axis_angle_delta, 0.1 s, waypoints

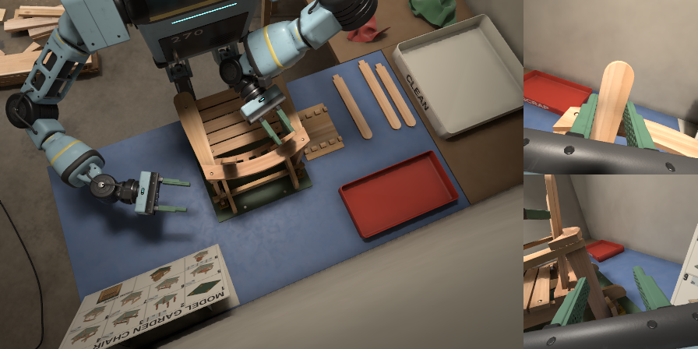R 518 -219 176, 44 89 -8, 89 -45 -3, 60. L 492 83 286, 93 26 -26, 25 -96 -7, 35. Base. Camera 782 -126 1112, -25 13 -96, 38 93 3

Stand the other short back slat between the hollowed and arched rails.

right position: 0.0 0.0 0.0
left position: 0.0 0.0 0.0; rotation: 0.31 0.92 -0.23 0.7; gripper: 4.6
base: 0.0 0.0 0.0
